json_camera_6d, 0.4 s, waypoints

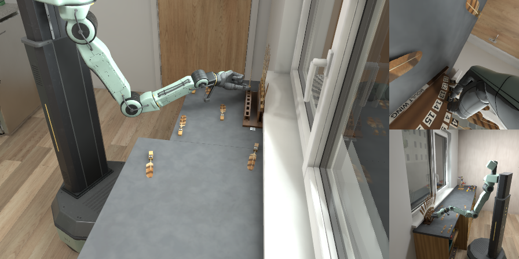R 260 -211 1702, 96 27 -4, 16 -44 88, 2, tips 18 40 149, 21 69 151, 8 54 76, -14 51 68. Base. Camera 1643, 1 -82 -57
{"arm": {"position": [0.260, -0.211, 1.702], "rotation": [-0.223, 0.853, 0.471, 0.162, -0.444, 0.881], "gripper": 0.002, "thumb": [0.018, 0.040, 0.149], "index": [0.021, 0.069, 0.151], "middle": [0.008, 0.054, 0.076], "ring": [-0.014, 0.051, 0.068]}, "base": [0.000, 0.000, 0.000]}

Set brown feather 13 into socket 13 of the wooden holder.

{"arm": {"position": [0.255, -0.207, 1.704], "rotation": [-0.232, 0.853, 0.468, 0.162, -0.440, 0.883], "gripper": 0.004, "thumb": [0.018, 0.040, 0.148], "index": [0.021, 0.071, 0.151], "middle": [0.008, 0.053, 0.076], "ring": [-0.013, 0.051, 0.068]}, "base": [0.000, 0.000, 0.000]}
